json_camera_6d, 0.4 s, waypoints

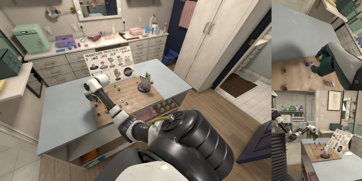R -306 72 738, -1 68 73, -98 -17 15, 15, tips 15 26 124, 15 69 125, 7 43 74, -10 40 66, -22 39 60. Base. Head -48 46. Camera 677, 2 -69 -73
{"arm": {"position": [-0.306, 0.072, 0.738], "rotation": [-0.221, 0.711, -0.668, -0.975, -0.167, 0.146], "gripper": 0.015, "thumb": [0.015, 0.026, 0.124], "index": [0.015, 0.069, 0.125], "middle": [0.007, 0.043, 0.074], "ring": [-0.010, 0.040, 0.066], "little": [-0.022, 0.039, 0.060]}, "base": [0.000, 0.000, 0.000], "head": [-0.836, 0.799]}

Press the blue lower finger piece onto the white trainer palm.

{"arm": {"position": [-0.306, 0.069, 0.738], "rotation": [0.302, 0.696, -0.651, -0.953, 0.212, -0.217], "gripper": 0.015, "thumb": [0.015, 0.026, 0.124], "index": [0.015, 0.068, 0.125], "middle": [0.007, 0.043, 0.075], "ring": [-0.010, 0.040, 0.066], "little": [-0.021, 0.039, 0.060]}, "base": [0.000, 0.000, 0.000], "head": [-0.833, 0.799]}
